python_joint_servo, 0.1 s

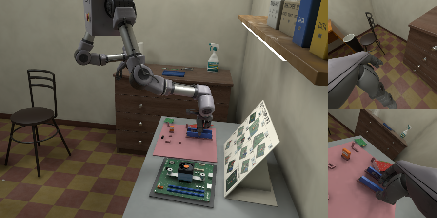R joints 1 35 76 74 -69 -79, 395 -426 47, 1 2 -100, 50 87 2, 21, tips 15 29 124, 22 65 125, 5 65 126, -11 40 67, -27 37 59. L joints -29 -2 123 -27 -100 139, 219 359 139, 39 3 -92, 69 -67 27, 96, tips 15 12 123, 26 -105 124, 5 -106 125, -16 -106 122, -40 -102 103. Torso joints 618. Base. Camera -296 -1589 713, 36 85 -38, 93 -37 4
right.servo_j([0.017, 0.611, 1.323, 1.292, -1.198, -1.386])
right.gripper.move(0.021)
right.move_thumb(0.015, 0.029, 0.124)
right.move_index(0.022, 0.065, 0.125)
right.move_middle(0.005, 0.065, 0.126)
right.move_ring(-0.011, 0.040, 0.067)
right.move_little(-0.027, 0.037, 0.059)
left.servo_j([-0.507, -0.032, 2.149, -0.474, -1.737, 2.434])
left.gripper.move(0.096)
left.move_thumb(0.015, 0.012, 0.123)
left.move_index(0.026, -0.105, 0.124)
left.move_middle(0.005, -0.106, 0.125)
left.move_ring(-0.016, -0.106, 0.122)
left.move_little(-0.040, -0.102, 0.103)
torso.move(0.618)
base.move(0.000, 0.000, 0.000)

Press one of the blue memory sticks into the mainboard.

right.servo_j([0.022, 0.607, 1.308, 1.290, -1.195, -1.398])
right.move_little(-0.027, 0.038, 0.059)
